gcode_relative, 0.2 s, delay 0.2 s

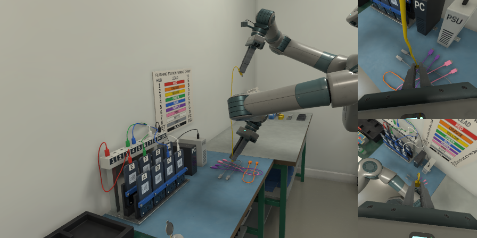R 562 5 514, 37 21 -91, 50 -87 0, 16. L 601 36 72, 41 43 -80, 72 -70 -1, 12. Base. Camera 190 1276 566, 49 -84 -21, -87 -49 -5

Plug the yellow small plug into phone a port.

T1 G91 G1 X29.5 Y-8.9 Z9.6 A0.2 B-0.1 C-0.2 S0.0
T2 G91 G1 X-0.7 Y14.0 Z22.2 A-0.4 B0.1 C-13.3 S0.0
